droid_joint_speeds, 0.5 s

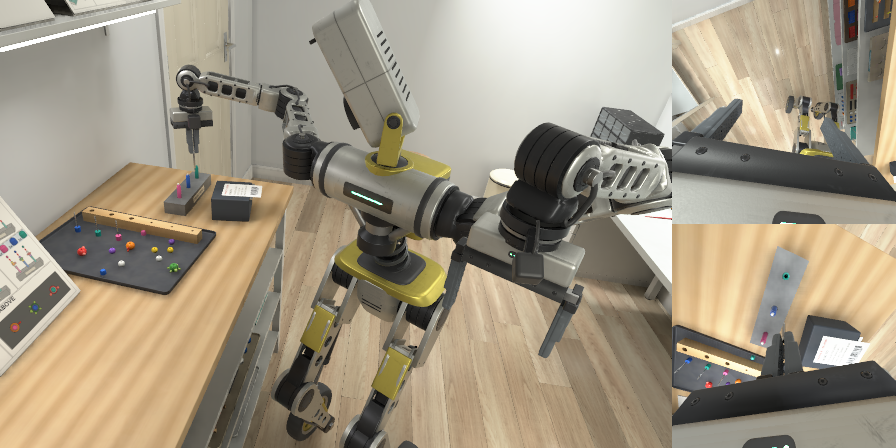R joints 83 138 -76 89 -85 100 -111, 19 -658 174, 0 0 -100, -89 45 0, 4. L joints -15 133 35 86 132 -103 21, 384 348 374, 0 0 -100, 0 -100 0, 110. Torso joints 349. Base. Camera 859 404 742, -72 -46 -52, -58 81 10

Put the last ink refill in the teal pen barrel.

[-0.04, -0.16, -0.02, -0.68, -0.07, -0.02, -0.52, 1.00, 0.00, 0.00, 0.00, 0.00, 0.00, 0.00, 0.00, 0.00, 0.000, 0.000, 0.000, 0.000]
